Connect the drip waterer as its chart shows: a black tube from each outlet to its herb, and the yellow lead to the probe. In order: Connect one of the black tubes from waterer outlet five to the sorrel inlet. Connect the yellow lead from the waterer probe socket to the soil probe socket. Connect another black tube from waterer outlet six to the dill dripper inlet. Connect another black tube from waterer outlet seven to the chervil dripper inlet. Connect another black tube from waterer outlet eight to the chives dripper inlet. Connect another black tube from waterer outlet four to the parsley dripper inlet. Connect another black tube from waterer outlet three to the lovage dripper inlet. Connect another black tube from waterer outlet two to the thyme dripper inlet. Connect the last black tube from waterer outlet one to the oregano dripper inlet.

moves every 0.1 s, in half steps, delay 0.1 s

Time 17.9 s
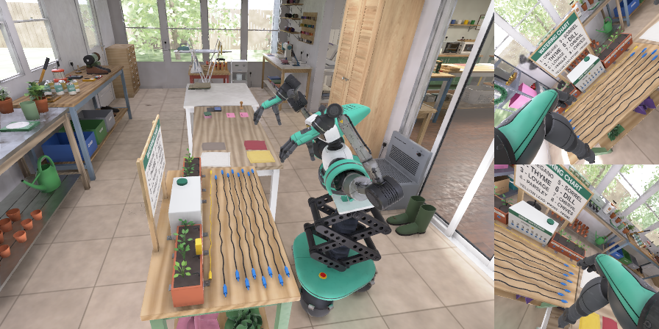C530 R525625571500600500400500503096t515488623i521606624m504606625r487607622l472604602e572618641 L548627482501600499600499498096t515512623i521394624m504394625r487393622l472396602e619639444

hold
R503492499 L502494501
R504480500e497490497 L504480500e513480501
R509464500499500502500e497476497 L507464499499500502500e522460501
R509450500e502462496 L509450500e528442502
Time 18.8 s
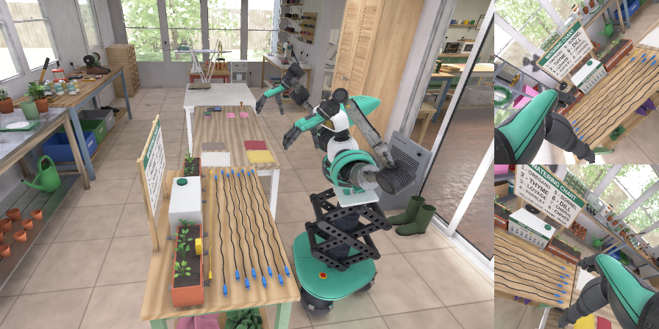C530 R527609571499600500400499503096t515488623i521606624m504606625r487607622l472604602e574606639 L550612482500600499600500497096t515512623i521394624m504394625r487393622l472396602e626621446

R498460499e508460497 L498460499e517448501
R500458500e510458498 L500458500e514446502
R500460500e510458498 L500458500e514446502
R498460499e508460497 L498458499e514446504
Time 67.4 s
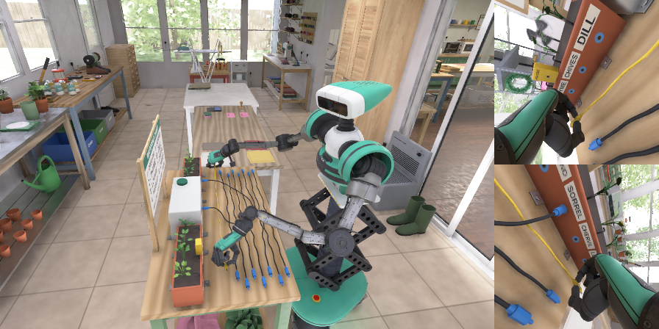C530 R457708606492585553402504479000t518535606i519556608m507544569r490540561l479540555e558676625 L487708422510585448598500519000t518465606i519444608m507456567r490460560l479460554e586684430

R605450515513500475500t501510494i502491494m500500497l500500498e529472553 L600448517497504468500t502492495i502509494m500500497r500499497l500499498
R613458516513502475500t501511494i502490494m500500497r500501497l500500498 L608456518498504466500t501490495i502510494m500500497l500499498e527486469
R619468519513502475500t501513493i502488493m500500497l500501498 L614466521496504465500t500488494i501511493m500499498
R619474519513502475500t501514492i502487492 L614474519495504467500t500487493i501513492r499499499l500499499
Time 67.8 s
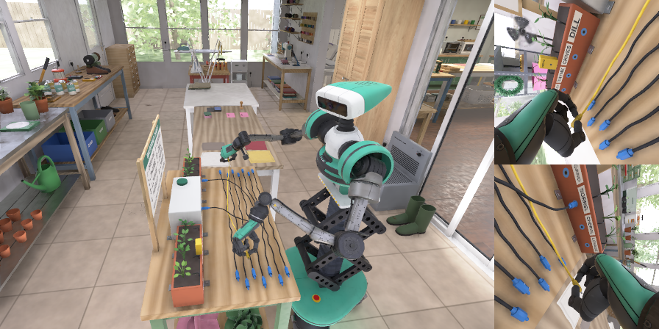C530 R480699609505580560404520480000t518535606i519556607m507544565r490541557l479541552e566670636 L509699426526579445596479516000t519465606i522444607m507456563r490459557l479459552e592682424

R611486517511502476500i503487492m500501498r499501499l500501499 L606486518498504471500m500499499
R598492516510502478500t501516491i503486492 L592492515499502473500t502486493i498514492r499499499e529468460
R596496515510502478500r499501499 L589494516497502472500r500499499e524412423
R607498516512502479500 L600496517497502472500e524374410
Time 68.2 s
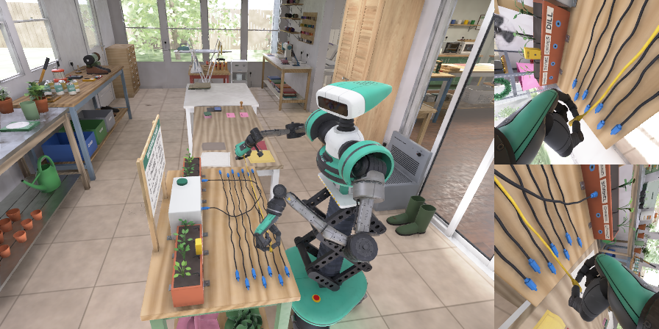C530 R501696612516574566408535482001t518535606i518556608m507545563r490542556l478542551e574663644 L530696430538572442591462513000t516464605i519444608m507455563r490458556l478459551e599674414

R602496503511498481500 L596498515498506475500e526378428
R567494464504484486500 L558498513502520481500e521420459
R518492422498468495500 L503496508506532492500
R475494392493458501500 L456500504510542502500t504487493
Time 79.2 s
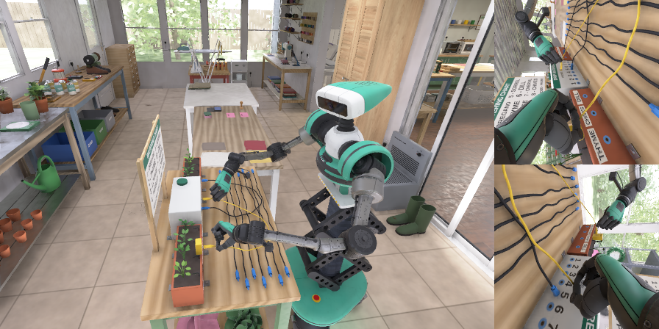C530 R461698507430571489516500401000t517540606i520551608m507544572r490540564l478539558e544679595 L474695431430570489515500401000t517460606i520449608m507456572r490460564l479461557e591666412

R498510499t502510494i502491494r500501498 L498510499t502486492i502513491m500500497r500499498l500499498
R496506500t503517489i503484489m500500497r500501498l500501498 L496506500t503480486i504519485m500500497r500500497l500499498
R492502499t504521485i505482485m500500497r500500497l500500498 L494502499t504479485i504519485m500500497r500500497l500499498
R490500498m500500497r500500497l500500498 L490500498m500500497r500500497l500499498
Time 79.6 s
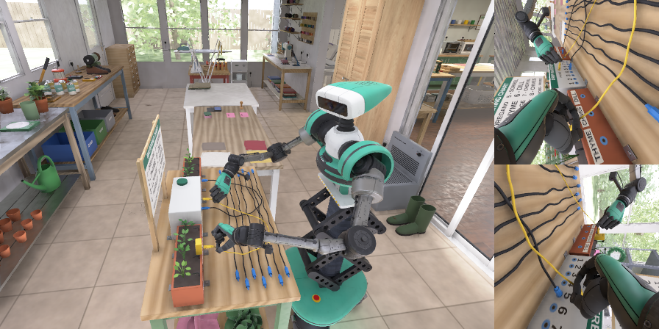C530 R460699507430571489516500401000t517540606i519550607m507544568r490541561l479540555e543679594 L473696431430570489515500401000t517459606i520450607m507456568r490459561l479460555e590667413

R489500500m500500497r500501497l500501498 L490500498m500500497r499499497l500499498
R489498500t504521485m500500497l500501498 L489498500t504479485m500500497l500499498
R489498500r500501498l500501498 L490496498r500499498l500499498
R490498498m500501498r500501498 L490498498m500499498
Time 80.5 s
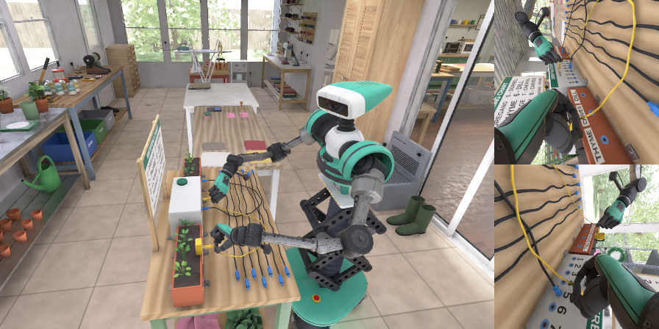C530 R459699506430571489516500401000t517541606i519550607m507545563r490543556l478542551e543678593 L472696431430570489515500401000t517459606i520450607m507455563r490457556l478458551e589667414

R487498500 L486498498
R485498500 L484498497
R486500498 L484498497
R486500498 L484498497
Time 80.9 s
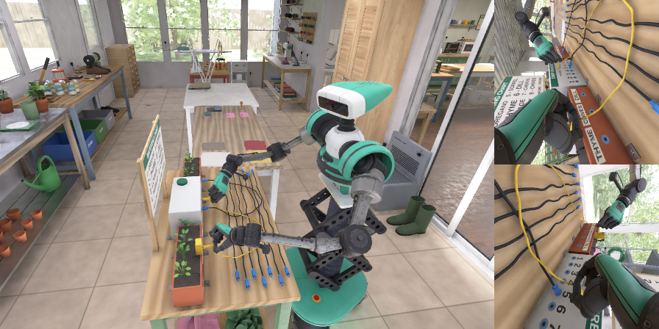C530 R458699506430571489516500401000t518541606i519550607m507545563r490543556l478542551e542678593 L471696431430571489515500401000t517459606i520450607m507455563r489457556l478458551e587667414

R485498500 L484500497
R485498500 L484500497
R485500500
R485500500 L484498497
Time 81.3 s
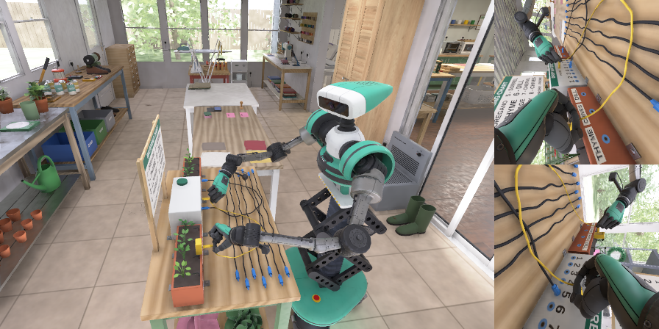C530 R458699506430571489516500401000t518541606i519550607m507545563r490543556l478542551e542678592 L471696431430571489515500401000t517459605i520450607m507455563r489457556l478458551e587667415

hold
hold
hold
R497502503t503519487i504483487l500500501 L496500498t503482487i504517486m500500501r500500501e505492494
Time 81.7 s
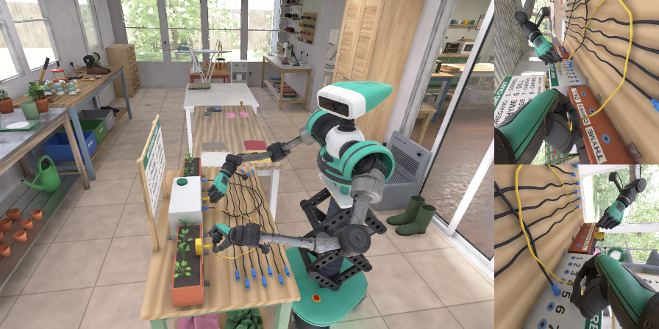C530 R458699506430571489516500401000t518541606i519550607m507545563r490543556l478542551e542678592 L471696431430571489515500401000t517459605i520450607m507455563r489457556l478458551e587667415

R506502505t502509495i502494494m500500502r500499504l501498502 L506500501t502492494i502506494m500501504r500501502l501502502
R509498504t500495499i499509499m499499507r500498508l500499504 L509498500t501506500i499491499m500503506r500502506l501502506
R505492502t500488502i498515501m499499510r500499506l501499505 L508492501t500512503i498485501m499501509r501503507l501502507
R508484501t500486503l500499504 L510484502t500512504i498484502r500501507
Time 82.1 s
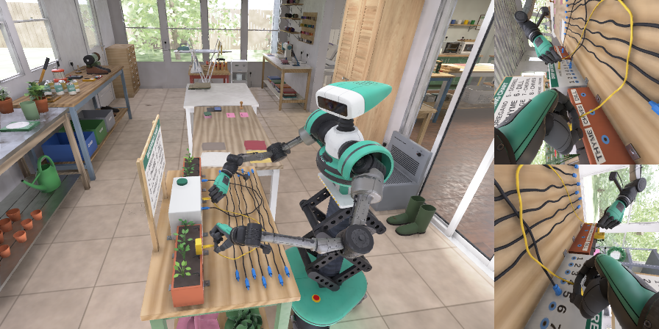C530 R459698507430571489516500401000t518536605i519558606m506544570r490541563l478540555e543678594 L472696431430570489515500401000t518463605i519443606m507457569r490460562l479460556e589666413

R513478501t500492502m500500505r500500502l500500502 L514478504t500508502i499491502l500501503
R513478501t500498499m500500502r500500502l500500502 L513476501t500503499i500498500m500500502r500500502
R507480503r500500502 L508480501t500501499i500501500r500500501
R504488502r500500502 L504488500m500500501
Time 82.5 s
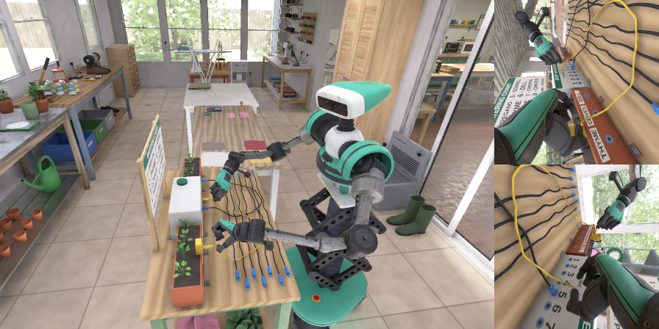C530 R461694507430571489516500401011t518529606i518565608m506544574r490541565l478540558e543678595 L474692431430570489515500401010t518471606i518434608m506457574r490460566l479461559e591664411

Rr500499501l501500501
hold
hold
R497502501t500505500i501495500l500499501 L497500501t500495500i500505500
R493504501 L497502503
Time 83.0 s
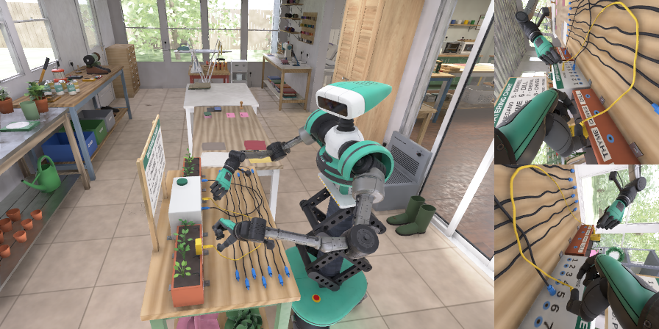C530 R461694507430571489516500401009t518530606i518564608m506544574r490540566l479539559e543678595 L474691431430570489515500401009t517470606i518436608m506457574r490460566l479461559e591664411

R494506499i501495500 L497506503i501505500
R496506498t500502500i500495500 L497508501i501505500
R498506499i500495500 L498508499t500499500i501505500
R500508500t500502500i500495500 L501508498t500498500i500505500
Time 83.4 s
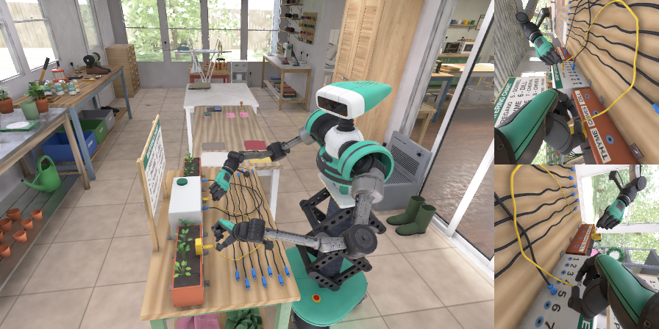C530 R460695507430571489516500401001t518534606i518557608m506544574r490540566l479539559e543678595 L474693431430570489515500401001t518466606i519442608m506457574r490460566l479461559e591665412

R500510500t500503500i501495500 L501510498t500497500i500505500
R502512501t500503500i501495499 L500512500t500497500i500505500
R500512500t500503500 L500512500t500497500
R497510501t500503500i500498500 L500510500t500497500
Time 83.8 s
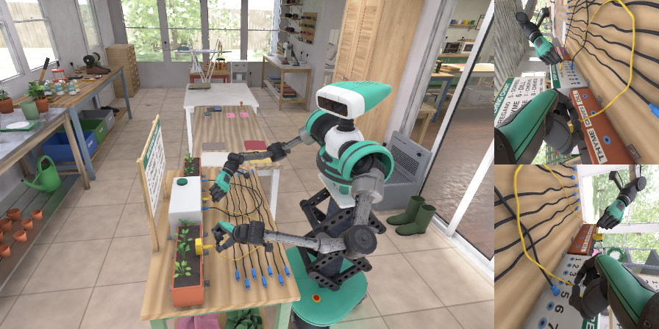C530 R460698507430571489516500401000t518537606i519552608m506544574r490540566l479539559e543678595 L474695431430570489515500401000t518463607i519448608m506457574r490460566l479461559e591666412

R494504499t500504500 L496504500t500496500
R494500499t500504500 L491502500t500496500
R492498499t500500499i500499499 L489500500t500500499i500501499
R490498498t501506496i501493496m500500499r500500499l500501499 L492498499t500498498i501504498m500500499r500500499l500499499
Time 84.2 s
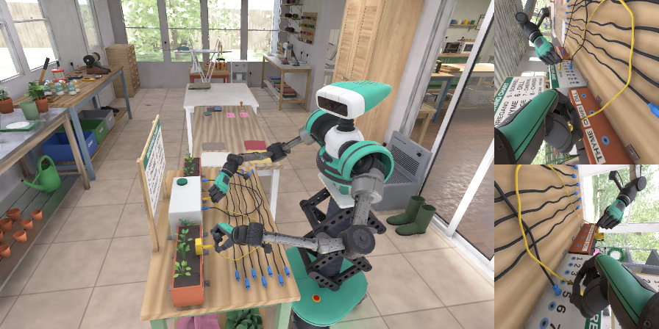C530 R459699507430571489516500401000t517540607i519552608m506544574r490540566l479539559e543678594 L472696431430570489515500401000t517460607i519447609m506457574r490460566l479461559e589666413

R490498498t502513491i503487491m500500497r500500497l501500498 L492496499m500500497r500500497l501499498
R492498499t503520486i504482486l501500497 L492498499t501490495i502510494l501500498
R491498500t504522485i505481485m500500497r500500497l501500497 L492500499t502483489i503517488m500500497r500500497l501500498
R489498500t503521485m500500497r500500497 L492500499t503478485i505520484m500500497r500500497l500500498
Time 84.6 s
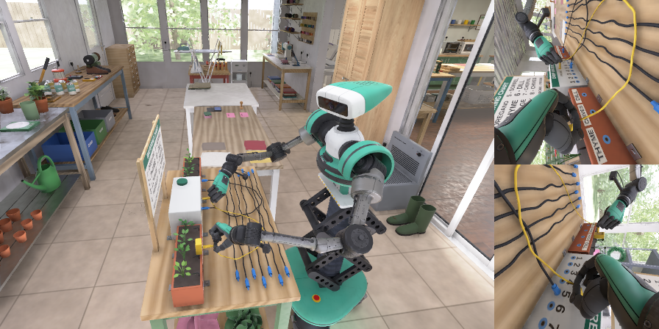C530 R458698506430571489516500401000t518540606i520550607m506544571r490540563l479539556e542678593 L471696431430570489515500401000t518460606i520449608m506457571r490460563l479461557e588666414

R489498500t503521485m500500497r500500497l500500498 Li505520483m500500497l500500498
Rm500500497r500500497l500500498 Lt503480486m500500497r500500497l500500498
Rm500500497r500500497l500501498 Lm500500497l501499498
Rm500500497l500501498 Lm500500497r500499497l501499498
Rm500500497r500501498l500501498 Lm500500497l500499498
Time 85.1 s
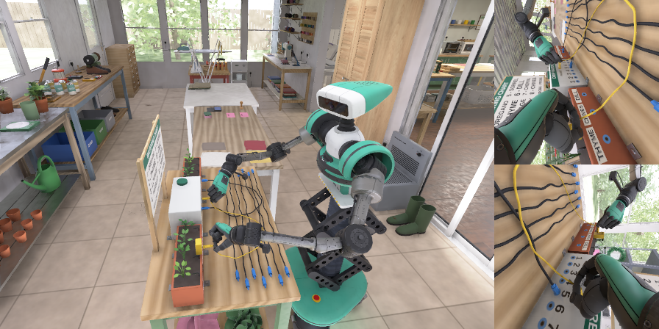C530 R458698506430571489516500401000t518540606i519550607m506544567r491540559l479540553e542678593 L471696431430570489515500401000t518458605i519451607m506456566r490460559l479460554e588666414

R488498501m500500497l500501498 L490498498m500499498r500499498l500500498
R487498500m500501498 L487498499m500499498l500499498
R484498501r499501499l500501499 L486498498r500499499
R482498501m500501499 L484500497m500499499l500499499
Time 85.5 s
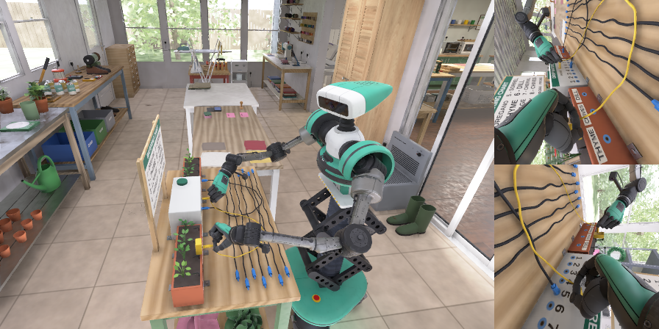C530 R458698506431571489516500401000t518540606i519550607m506544563r491541557l478541551e542677592 L471695431430571489515500401000t518458605i519451607m506456563r490459557l479459551e587666414

R480498500r499501499 L482500496r499499499
R478500499r500502499 L480500495r499499499
R478500499 L477500496r500498499
R476500500
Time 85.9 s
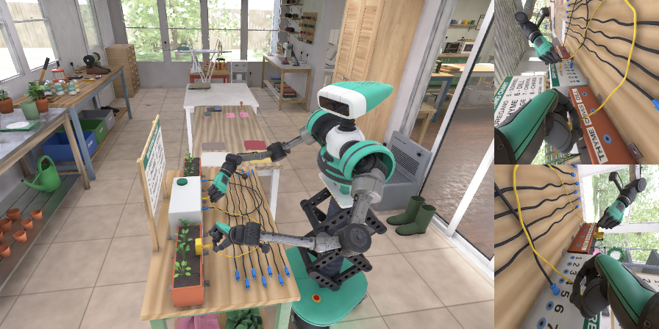C530 R458698506431571489516500401000t518540606i520550607m506545563r490542556l478542551e542677592 L471695431430571489515500401000t518458605i519451607m506455563r490458556l478458551e586666415

Lr500499500
hold
R478500501 L484500497
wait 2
R484500501 L496502498t503482489i504516487m500500501l500500501
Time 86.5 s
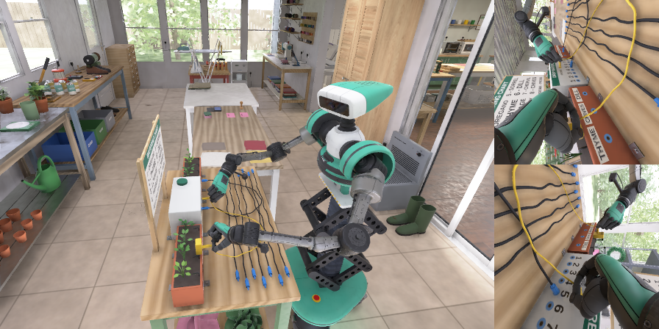C530 R458698506430571489516500401000t518540606i520550607m506545563r490543556l478542551e542677592 L470695431430571489515500401000t518458605i519451607m506455563r490457556l478458551e586666415

R490500502 L506502501t501493495i501504494m500502503r500500503l501501503
R492502503 L513498501t500507500i499490499m500501506r500504506l501502507
R492502503 L516492503t500513503i498485501m500501506r500503509l500502505
R492502503 L516486503t500513504r500502506
